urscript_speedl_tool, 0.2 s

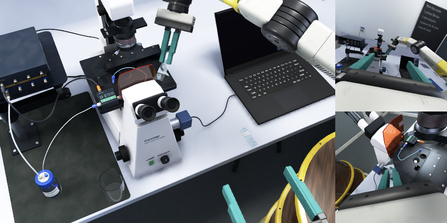R -5 760 743, -24 71 -67, -94 0 33, 11. L 166 578 255, -28 9 96, 96 -4 28, 110. Camera 1791, 0 81 58, 100 0 0

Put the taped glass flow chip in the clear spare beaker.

speedl(in_tool([0.000, 0.002, 0.003, 0.00, 0.00, 0.00]), a=5) # right
rq_move(235) # right
speedl(in_tool([0.000, 0.000, 0.000, 0.00, 0.00, 0.00]), a=5) # left
rq_move(0) # left
